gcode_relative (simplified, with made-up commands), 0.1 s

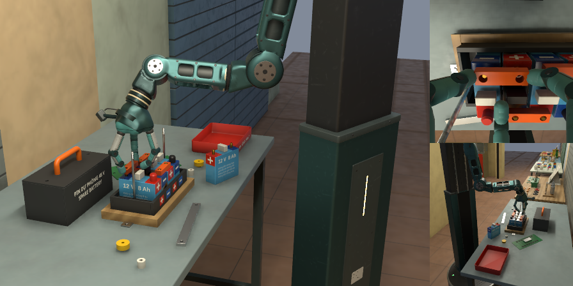R 293 309 899, 0 0 -100, 1 -100 0, 51, tips 0 -41 152, 36 21 152, -16 9 147. Base. Camera -842 1039 1450, 71 -62 -35, -66 -75 0

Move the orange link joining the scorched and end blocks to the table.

G91 G1 X0.1 Y0.2 Z3.5 A0.0 B0.0 C0.0 S33.2
